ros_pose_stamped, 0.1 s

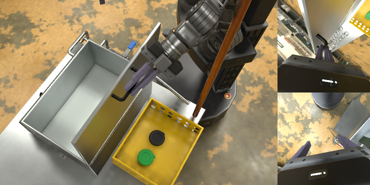R 549 -198 1068, 0 0 -100, 0 100 0, 110. L 539 501 1412, 79 31 -53, -60 60 -53, 10. Camera 593 862 2167, -8 -41 -91, -97 23 -1
right_pose: {position: {x: 0.5488, y: -0.1983, z: 1.0676}, orientation: {x: 0.000, y: -1.000, z: 0.000, w: 0.001}}
right_gripper: {position: 0.1100}
left_pose: {position: {x: 0.5391, y: 0.5013, z: 1.4117}, orientation: {x: -0.441, y: 0.757, z: -0.074, w: 0.477}}
left_gripper: {position: 0.0099}

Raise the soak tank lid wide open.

right_pose: {position: {x: 0.5485, y: -0.1984, z: 1.0676}, orientation: {x: 0.000, y: -1.000, z: 0.000, w: 0.000}}
left_pose: {position: {x: 0.5337, y: 0.5067, z: 1.4110}, orientation: {x: -0.441, y: 0.758, z: -0.071, w: 0.476}}
left_gripper: {position: 0.0257}
